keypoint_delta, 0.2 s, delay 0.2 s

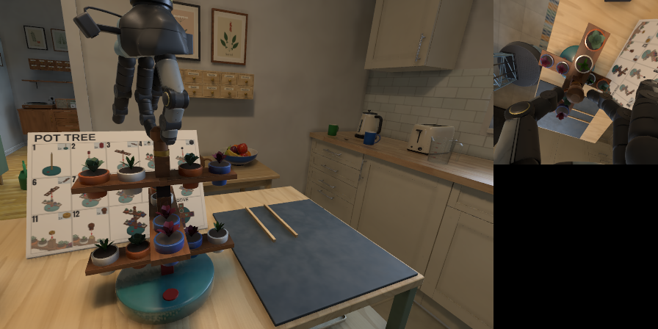R -145 70 419, 1 100 -1, -67 2 74, 41, tips 0 -34 176, 30 116 164, 0 31 178, -30 125 157. Camera 399, 2 29 96, 100 -5 0

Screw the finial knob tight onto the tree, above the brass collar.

R500500500524501537476501461t500499500i500504496m500501500r500499501
